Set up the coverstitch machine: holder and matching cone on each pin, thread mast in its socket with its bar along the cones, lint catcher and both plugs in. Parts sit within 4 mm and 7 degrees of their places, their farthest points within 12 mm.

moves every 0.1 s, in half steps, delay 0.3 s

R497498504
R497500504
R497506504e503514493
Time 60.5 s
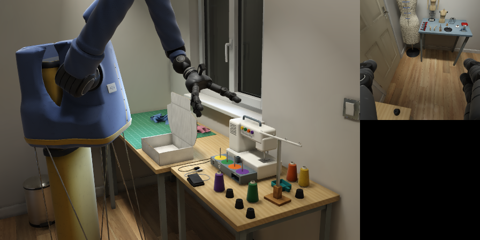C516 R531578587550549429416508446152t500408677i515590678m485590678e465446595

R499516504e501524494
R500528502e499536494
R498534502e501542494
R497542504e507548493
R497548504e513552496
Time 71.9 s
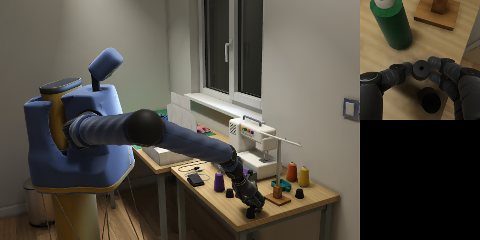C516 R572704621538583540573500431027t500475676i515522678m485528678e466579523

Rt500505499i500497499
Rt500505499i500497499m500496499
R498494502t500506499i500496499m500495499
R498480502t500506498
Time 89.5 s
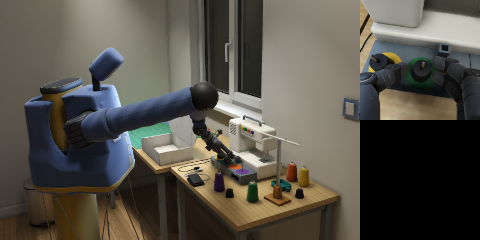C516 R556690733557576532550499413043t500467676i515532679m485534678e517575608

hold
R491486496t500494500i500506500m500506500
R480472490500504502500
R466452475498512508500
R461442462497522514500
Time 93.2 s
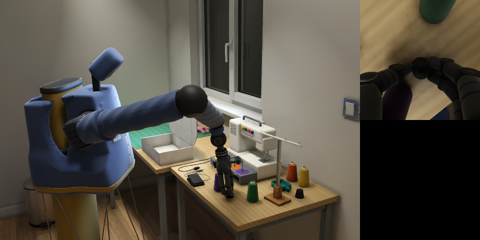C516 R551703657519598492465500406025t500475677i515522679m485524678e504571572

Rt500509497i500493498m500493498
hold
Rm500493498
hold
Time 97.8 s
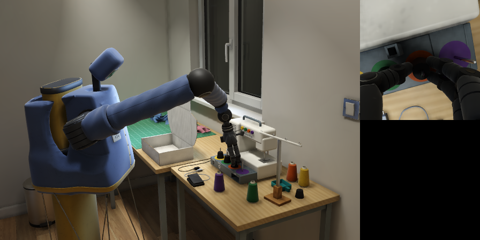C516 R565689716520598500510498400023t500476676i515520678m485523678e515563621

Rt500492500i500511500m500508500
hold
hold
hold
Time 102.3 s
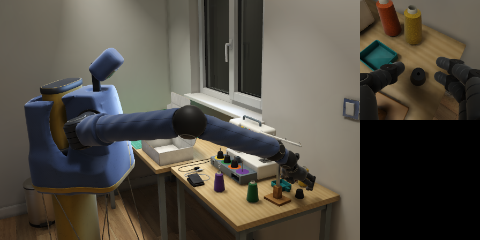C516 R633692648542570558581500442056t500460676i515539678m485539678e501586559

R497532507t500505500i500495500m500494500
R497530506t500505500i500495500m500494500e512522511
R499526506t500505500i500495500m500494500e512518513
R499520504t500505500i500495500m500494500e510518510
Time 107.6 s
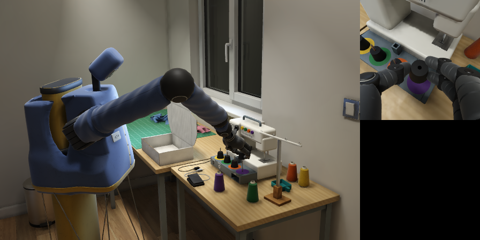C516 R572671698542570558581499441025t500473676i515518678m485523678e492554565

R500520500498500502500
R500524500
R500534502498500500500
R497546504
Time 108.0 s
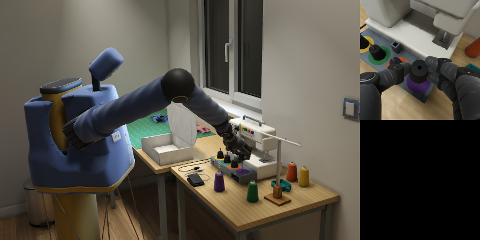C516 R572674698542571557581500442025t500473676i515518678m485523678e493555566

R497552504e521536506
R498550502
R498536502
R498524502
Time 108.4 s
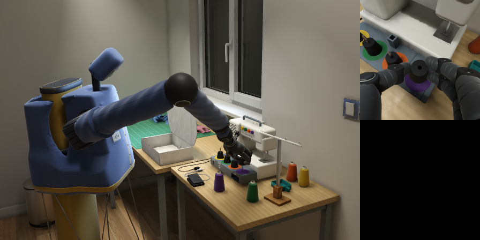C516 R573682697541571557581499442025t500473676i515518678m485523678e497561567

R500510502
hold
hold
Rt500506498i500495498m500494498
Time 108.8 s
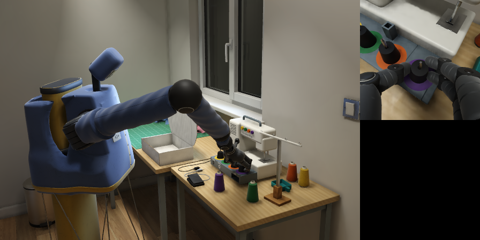C516 R573690697542571557581499442025t500473676i515518678m485523678e499565567

Rt500502499i500498499m500498499
Rt500499500i500501500m500501500
Rt500498500i500502500m500502500
Rt500497500i500503500m500504500
Rt500496500i500504500m500505500
Rt500493500i500513500m500507500
Rt500497500
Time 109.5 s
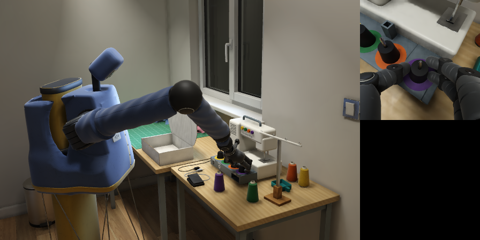C516 R573690697542571557581499442030t500470676i515520678m485526678e499565567

hold
hold
hold
hold
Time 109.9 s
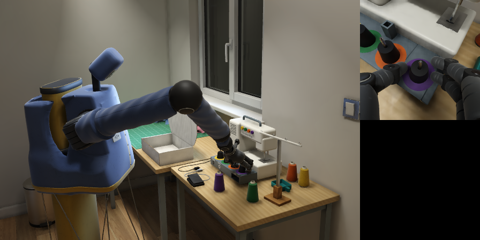C516 R573690697542571557581499442043t500466676i515531678m485532678e499565567

R491486494t500491500i500509500m500509500
R483474482500502500500t500490500i500510500m500510500
R473460472500516500500
R464454466500530500500e467458479
R456452465500536498500e467450490
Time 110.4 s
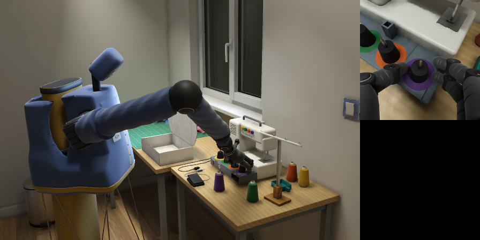C516 R572689697542571557581499442047t500465676i515534678m485534678e498565566

R450456466500538498500e470452496
R446464465500538498500e478474490
R441470466500540500500e488482498
R439478470500540500500
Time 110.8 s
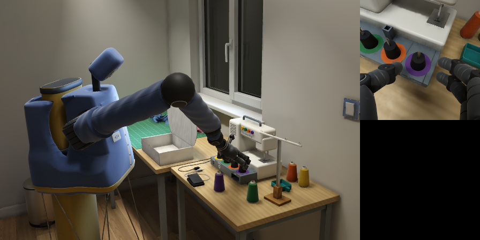C516 R564679688553570547567499426063t500456676i515542678m485542678e490554562

R434488475498540500500
R431504478498540500500
R430518480498540500500e535458615
R434526481498540500500e550488620
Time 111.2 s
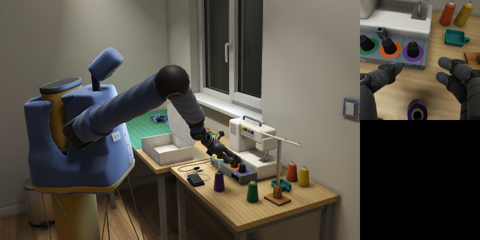C516 R554674681564569533546500411063t500456676i515542678m485542678e488549563

R440526482498538498500e557508623
R453522489498530498500e548504621
R465516493498522500500e529492612
R478508498498514500500e514488576
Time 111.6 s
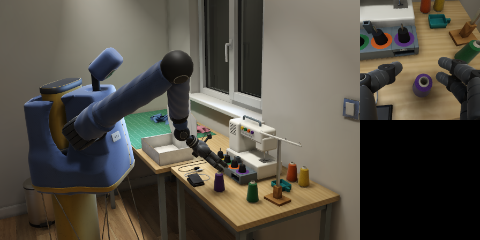C516 R538678675571569512517501401063t500456676i515542678m485542678e497542589

Re507498536
hold
hold
R506508503498500500500t500502500i500497500m500498500
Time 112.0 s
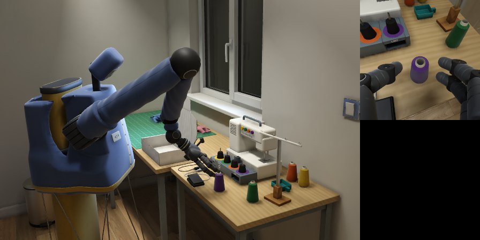C516 R532681672573568503503501400063t500456676i515542678m485542678e500540605

R509518504t500505500i500495500m500495500
R513528505i500495500
R518532503t500505500i500495500m500495500
R518530501t500505500i500495500m500495500
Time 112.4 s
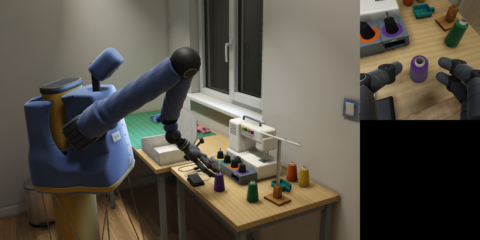C516 R533682672573568502503500400062t500457676i515541678m485542678e502542606

R514526501t500505500i500495500m500495500
R510522502t500505500i500495500m500495500
R507518503t500505500i500495500m500495500
R506508503t500505500i500495500m500495500
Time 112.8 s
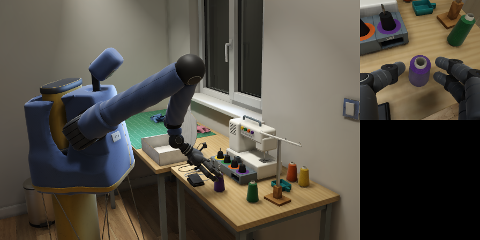C516 R537689673573568502503500400050t500463676i515535678m485536678e506549605

Rt500505500i500495500m500496500
Rt500499500i500495500m500501500
Rt500499500i500495500
Ri500495500
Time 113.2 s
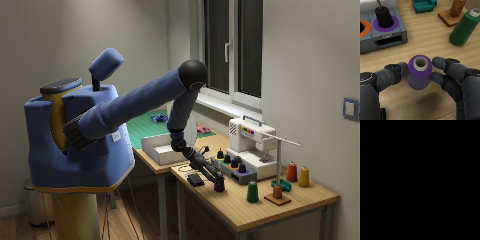C516 R539692673573568502503500400039t500468677i515530678m485531678e507552604

Rt500504499i500499499m500497499
R497498504t500508498i500498499m500495499
Rt500507499
R498496502498500500500t500506499i500496499
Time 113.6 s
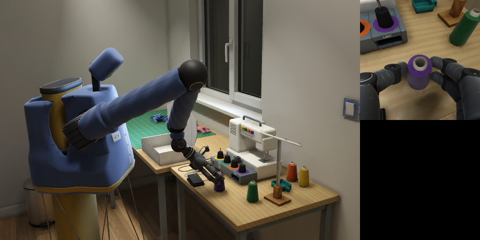C516 R539692673573568502503500400039t500467677i515526679m485532678e507552604

R500486502t500507498m500495499
R501470504i500495498
R506444509500502500500m500494499e473460481
R515426517e463446479
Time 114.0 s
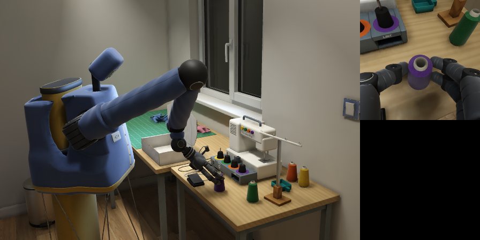C516 R539691673573568502503499400037t500469677i515527678m485531678e507551604

R533422529500502500500t500508498i500494499m500493499e465450479
R551426543t500509498i500493499e474464487
R564432549500502500500t500510497i500493498m500492498e482476497
R567440554e491484506
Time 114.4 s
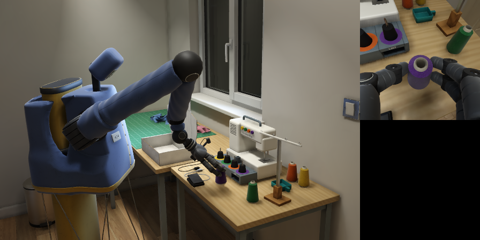C516 R542678676573568501502499400036t500469676i515526678m485531678e500540602

R568448556502502500500e497492514
R570454559
R570466557500502498500
R565474551500502498500
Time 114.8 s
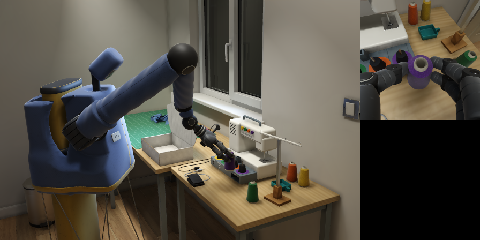C516 R557666687572569500500499400036t500470676i515526678m485530678e497535605

R547484542
R530490526
R512494513500500498500
R501496504
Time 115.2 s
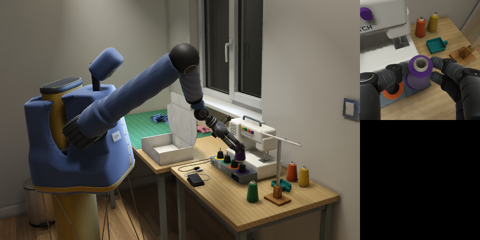C516 R570660697572569499499500400036t500470676i515526678m485530678e500537611

hold
hold
R498512502500500502500
R498526502497500506500
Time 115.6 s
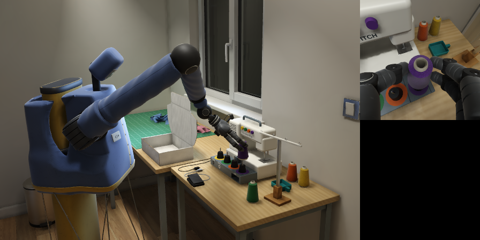C516 R572660699573569499499500400036t500470676i515526678m485530678e500537612

R498542502e517526507
R498554502e522534510
R498558502e525538507
R497554504e525538507
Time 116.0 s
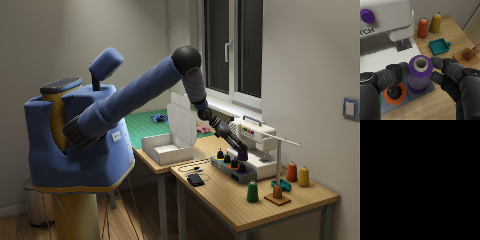C516 R572665698571570498499498400036t500470676i515526678m485530678e502540613

R495542503e519532506
R497526504e514522503
R498510502e507512497
Re503506494
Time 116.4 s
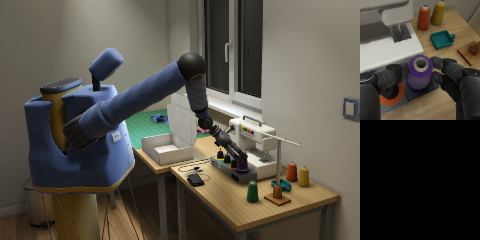C516 R572677699571570498499499400036t500470676i515526678m485530678e507547616

hold
hold
R500500502t500507499i500495499m500493499
Rt500502500i500498500m500498500
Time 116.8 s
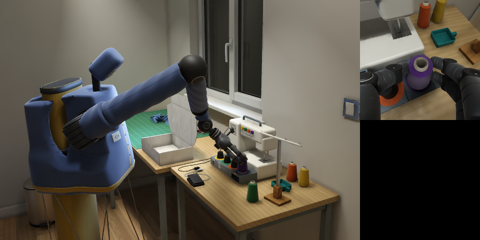C516 R572678698571570498499499400036t500470676i515526678m485530678e507548616

Rt500499500i500501500m500501500
Rt500498500i500502500m500502500
Rt500497500i500503500m500503500
Rt500496500i500504500m500504500
Rt500494500i500508500m500505500
Rt500496500m500503500
hold
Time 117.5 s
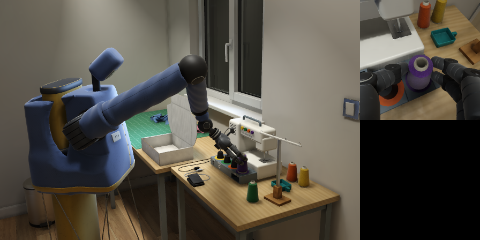C516 R572679699571570498499499400040t500467677i515529678m485533678e507548616

hold
hold
hold
R489488502t500494500i500506500m500506500
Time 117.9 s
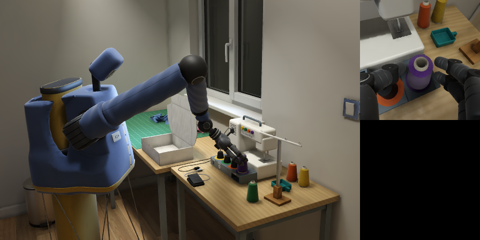C516 R572679699571570498499499400051t500462677i515536678m485537678e507548616

R478476500
R465456491
R459442480500502498500
R471440451500504498500t500499500e464456454
R490452425498506498500e465468430
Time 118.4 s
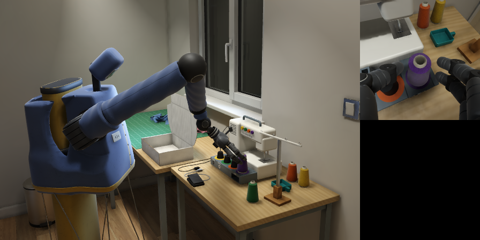C516 R568674697571570498499499400061t500457677i515541678m485542678e505544615

R504476407501504496500e472490413
R507502402501504496500
R507524403499504496500
R505538409498504498500
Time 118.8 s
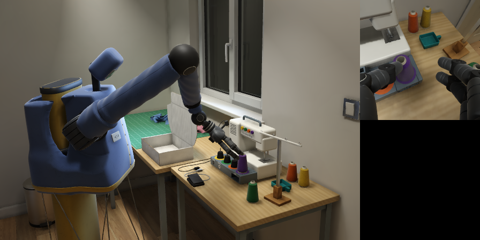C516 R565664683573568496496499400063t500457677i515542678m485542678e498537602

R505544413501504496500e493542419
R503546411501506496500
R502544415499504496500
R503540421498504498500
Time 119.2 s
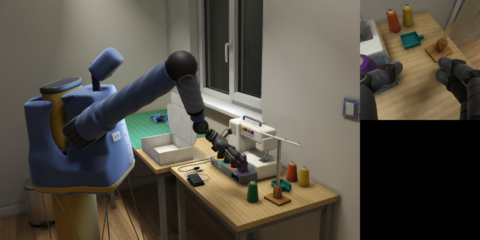C516 R567672662574567495493500400063t500457677i515542678m485542678e496543584

R503528444
R501518465500502498500e492538449
R499506485e496532467
Re499518484
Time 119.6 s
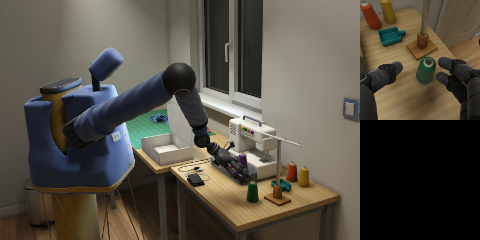C516 R568680645575565492490500400063t500457677i515542678m485542678e493552569

hold
hold
R506506503t500504500i500496500m500496500
R512516502t500505500i500495500m500495500
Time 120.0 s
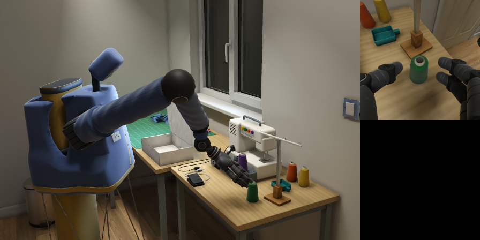C516 R568681643576565492490500401063t500457677i515542678m485542678e493555565

R516526501498500500500t500505500i500495500m500495500
R518528501t500505500i500495500m500495500
R516526503t500505500i500495500m500495500e511554476
R514524503t500505500i500495500m500495500e508570461
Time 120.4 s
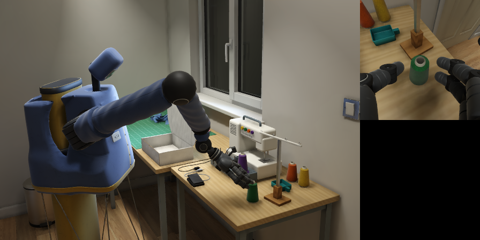C516 R571685643576565492490500401055t500461677i515538678m485538678e495558566

R513520498t500505500i500495500m500495500e505556466
R510514500500498498500t500505500i500495500m500495500e503532484
R504508503t500505500i500495500m500495500e500516490
Rt500505500i500495500m500499500e499510494
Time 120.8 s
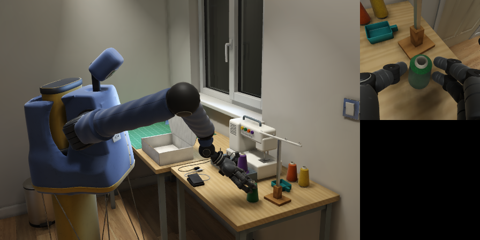C516 R574691643576565492490499401044t500466677i515533678m485533678e497569562

Rt500499500i500495500
Rt500501500i500499500m500498500
Rt500505499i500497499m500495499
Rt500510497i500495498m500492498
